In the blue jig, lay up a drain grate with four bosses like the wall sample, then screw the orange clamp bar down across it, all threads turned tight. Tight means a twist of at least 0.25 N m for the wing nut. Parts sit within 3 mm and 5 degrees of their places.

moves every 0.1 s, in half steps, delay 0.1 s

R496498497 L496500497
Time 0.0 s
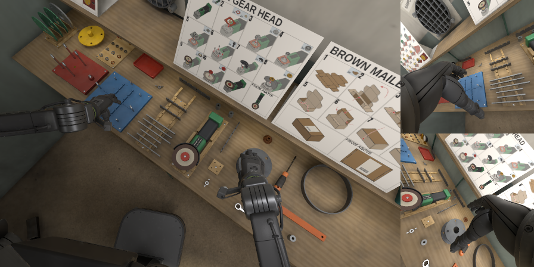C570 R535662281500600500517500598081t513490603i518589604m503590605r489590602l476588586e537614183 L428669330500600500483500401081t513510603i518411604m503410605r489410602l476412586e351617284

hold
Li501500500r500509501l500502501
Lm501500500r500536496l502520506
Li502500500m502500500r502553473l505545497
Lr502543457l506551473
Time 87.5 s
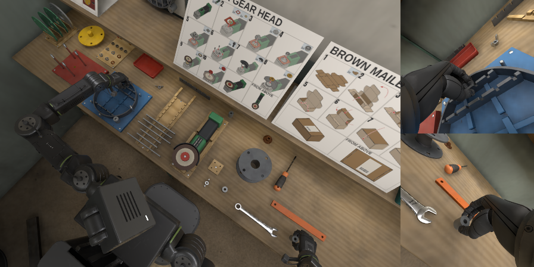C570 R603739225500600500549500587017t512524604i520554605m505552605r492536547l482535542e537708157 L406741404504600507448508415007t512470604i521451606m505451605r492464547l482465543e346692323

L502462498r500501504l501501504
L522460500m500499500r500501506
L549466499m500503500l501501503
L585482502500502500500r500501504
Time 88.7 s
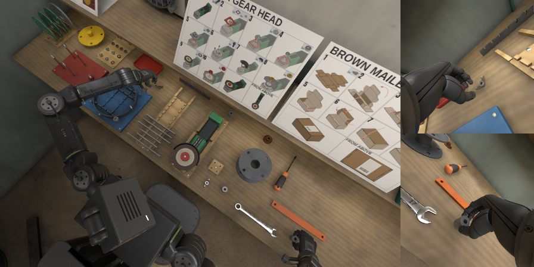C570 R603739225500600500549500587017t512524604i520554605m505552605r492536547l482535542e537708157 L445736405503600506445507417015t512474604i520447606m505447605r492466556l482467550e367684343

L638506502500504500500
L638506502
L638506502500504500500
L638504502e632498526
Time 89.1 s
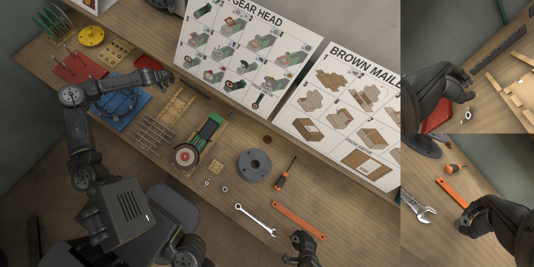C570 R603739225500600500549500587017t512524604i520554605m505552605r492536547l482535542e537708157 L467737406503600505443506418015t512474604i520447606m505447605r492466556l482467550e385682351

L632506501500504500500e631502517
L618502502e619504509
Rt503520493 L594502500e595506502
L559500501
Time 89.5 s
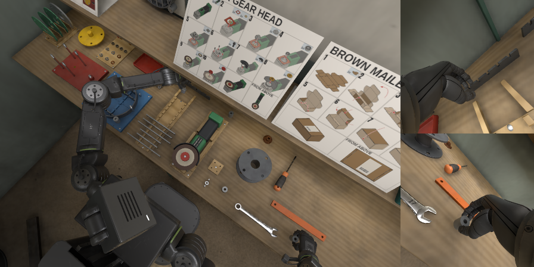C570 R603739225500600500549500587017t512524604i520554605m505552605r492536547l482535542e537708157 L488738406502600504442505419015t512474604i520447606m505447605r492466556l482467550e405682354

L529500499
hold
hold
hold
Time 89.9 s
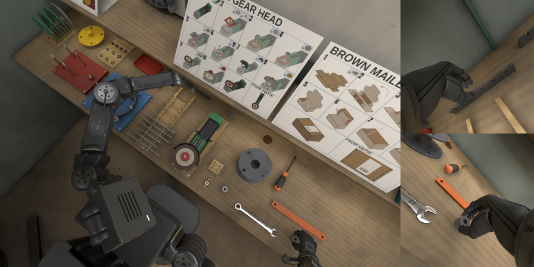C570 R603739225500600500549500587017t513523604i520554605m505552605r492536547l482535542e537708157 L496738406503600504442505419015t512474604i520447606m505447605r492466556l482467550e413683354

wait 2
L498514500493502503500
L498528502491502504500
L500538502491502504500
L500538500
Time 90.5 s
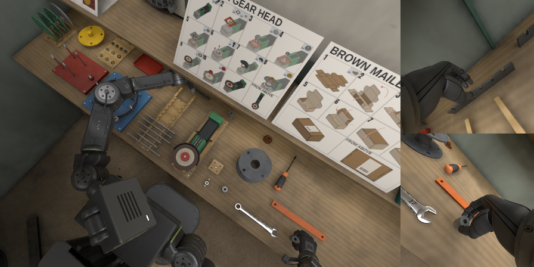C570 R603739225500600500549500587017t513523604i520554605m505552605r492536547l482535542e537708157 L496740406502600502441503419015t512474604i520447606m505447605r492466556l482467550e414684354

L498528500498500502500
Rt501520493m499490495
hold
Lt500498500i500504500m500502500
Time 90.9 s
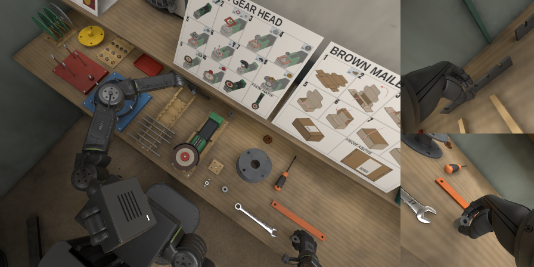C570 R603739225500600500549500587017t513523604i520554605m505552605r492536547l482535542e537708157 L496745406500600500441500419015t512474604i520447606m505447605r492466556l482467550e416686354

Lt500496500i500506499m500504500
Lt500496500i500506499
Lt500496500i500505500m500504500
Lt500496500i500504500m500504500
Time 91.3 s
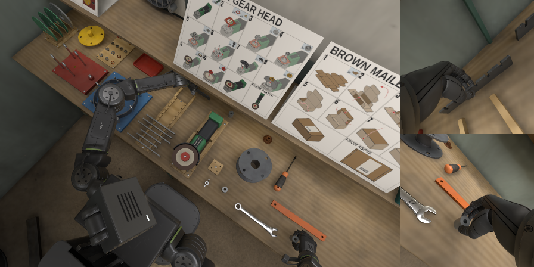C570 R603739225500600500549500587017t513523604i520554605m505552605r492536547l482535542e537708157 L496746406500600500441500419008t512471604i520452605m505450605r492466556l482467550e416686354

Lt500496500i500504500m500504500
Lt500501500i500501500m500504500
Lt500501500m500505500
Lt502484494i498508497m500506497r500500499l500500499
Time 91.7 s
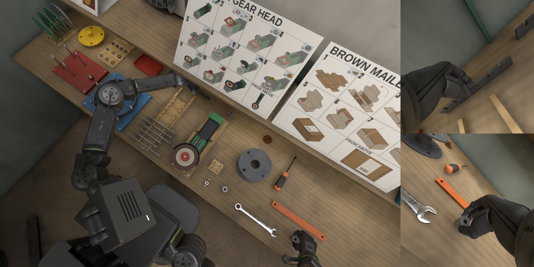C570 R603739225500600500549500587017t513523604i520554605m505552605r492536547l482535542e537708157 L496745406500600500441500419003t512470605i521454606m505454605r492466556l482467550e416686354

Lt504468484i496515493m499511492r500500497l500500498
Lt506459474i495519489m499516488
Lt506462475l501500498
Li495519489r500500498l501500498
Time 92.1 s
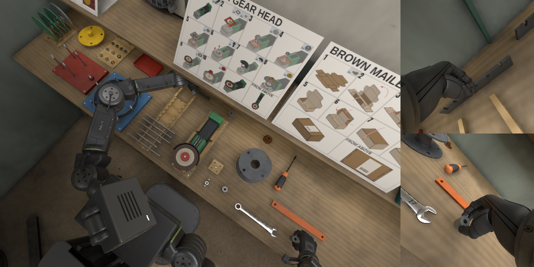C570 R603739225500600500549500587017t513523604i520554605m505552605r492536547l482535542e537708157 L496746406500600500441500419000t512467604i520456605m503455604r492466553l482467549e416687354

Li495520489r500500498
Lt506464476m499517489r499500498l500500498
hold
Lr500500498l500500498
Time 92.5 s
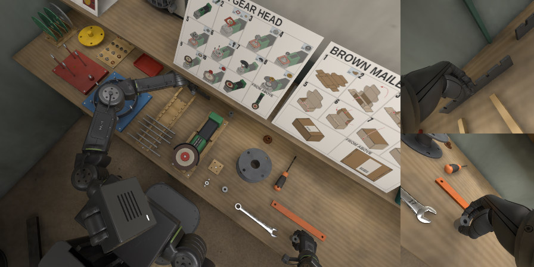C570 R603739225500600500549500587017t513523604i520554605m505552605r492536547l482535542e537708157 L496746406500600500441500419000t512466604i520455605m505455605r492466551l483467546e416687354

L496494497
L493480497
L482462497500500498500t506464477r500499498l500499499
L453456491505500497500
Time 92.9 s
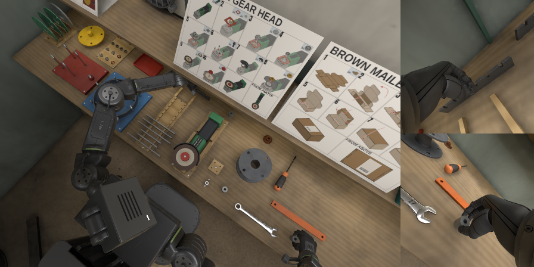C570 R603739225500600500549500587017t513523604i520554605m505552605r492536547l482535542e537708157 L496745406500600500441500419000t512466604i520455605m506455605r492466549l482467544e416686354

L421458485507500495500e409470499
L390466481507498495500
L372468477505498495500
Rt500520494 L362472475500498498500r499499499l500499499
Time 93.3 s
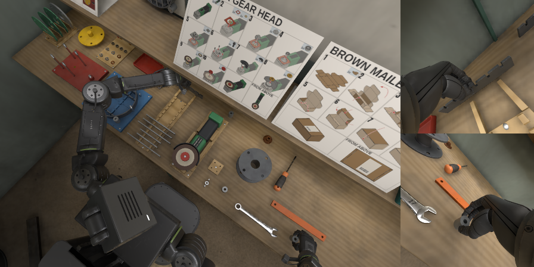C570 R603739225500600500549500587017t513523604i520554605m505552605r492536547l482535542e537708157 L484738404502600504441504419000t513466604i520455605m506455605r492465548l482466544e403682354

L359476473
L357478472496500501500
L356478474
L356478474498500502500
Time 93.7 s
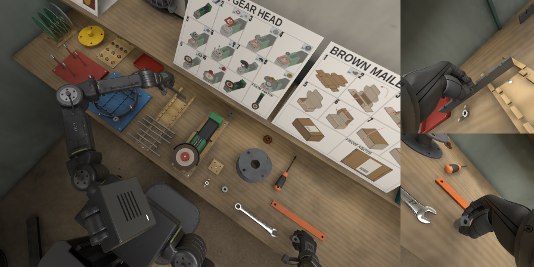C570 R603739225500600500549500587017t511523605i520553605m505552605r492536547l482535542e537708157 L462735400503600504442505419000t513466604i520455605m506455605r491465547l482465543e381682350

L356478474
Rt503521493m500491496 L357478472500500500500
L356478474
L356478474502498498500
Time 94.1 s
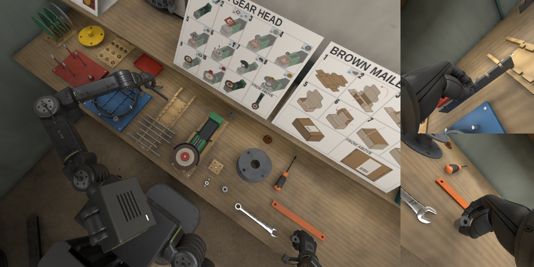C570 R603739225500600500549500587017t511523605i520553605m505552605r492536547l482535542e537708157 L440731397503600504442505419000t513466604i520455605m506455605r491465547l482465543e362685339

L356480474
L356480474
L356480474502500500500e433544404
L358480475502500500500
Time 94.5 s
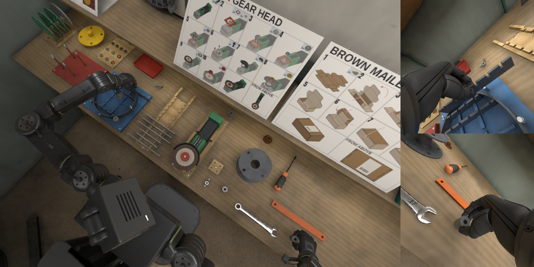C570 R602739225500600500549500587017t512523605i520553605m505552605r492536547l482535542e537708157 L418728393504600505443506418000t513466604i520455605m506455605r491465547l482465543e347690325

L366488474m498518488r500499500
L398512480
L435534487500500500500
L467536494
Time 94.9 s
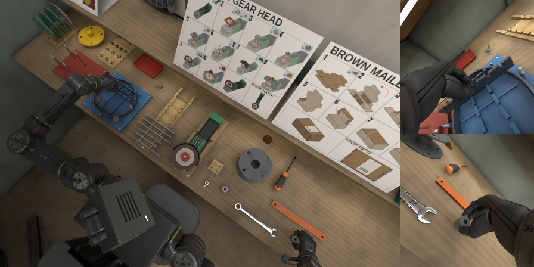C570 R602739225500600500549500587017t512523605i520553605m505552605r492536547l482535542e537708157 L398728389504600506443507418000t513466604i520455605m505455605r491464547l482465543e339697311

L486524497
hold
hold
hold
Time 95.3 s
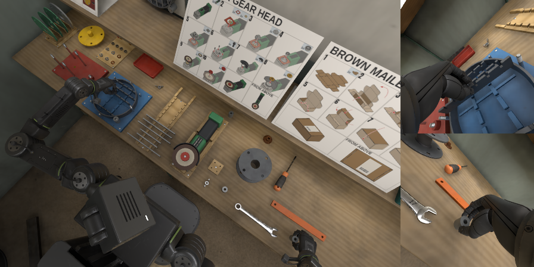C570 R602739225500600500549500587017t512523605i520553605m505552605r492536547l482535542e537708157 L396732389504600506443507418000t513466604i520455605m505455605r491464547l482465543e337698307

hold
hold
hold
L502498498
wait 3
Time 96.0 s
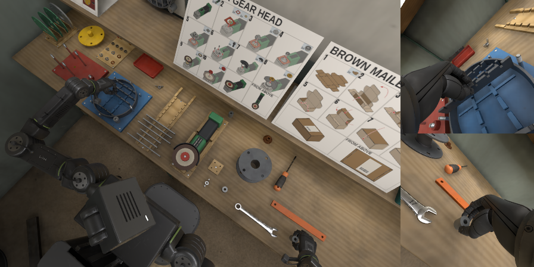C570 R602739225500600500549500587017t512523605i520553605m505552605r492536547l482535542e537708157 L396732389504600506443507418000t513466604i520455605m505455605r491464547l482465543e337698308

Rt504521492
hold
hold
L498504500501498496500
L496512501499496494500
